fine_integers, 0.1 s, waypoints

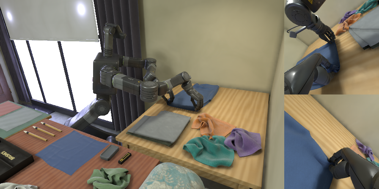R 610 -306 796, -6 4 -100, 84 -54 -8, 0, tips 16 48 120, 23 58 125, 4 56 123, -13 53 122, -28 54 109. L 452 -179 795, 14 -8 -99, -88 45 -16, 1, tips 13 -44 121, 16 -60 125, 5 -60 124, -13 -56 121, -27 -57 109. Base. Camera 186 -1423 1413, 6 92 -40, 99 -10 -7
60953,-30569,79649,-27007,-14658,489,0,1555,4787,11976,2306,5830,12541,378,5608,12335,-1280,5262,12170,-2803,5443,10921,45188,-17902,79503,-15926,26048,-2199,66,1274,-4426,12145,1616,-5981,12454,455,-6003,12436,-1292,-5623,12149,-2711,-5726,10894,0,0,0

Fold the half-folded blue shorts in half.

60837,-30484,79248,-26939,-14643,542,0,2039,7516,10226,1936,3350,11345,443,4857,11965,-1280,5338,12169,-2794,5438,10922,45263,-17768,79272,-15979,26047,-2000,0,2115,-7669,10138,2011,-3698,11487,490,-4919,11971,-1265,-5728,12171,-2713,-5719,10895,7,1,7
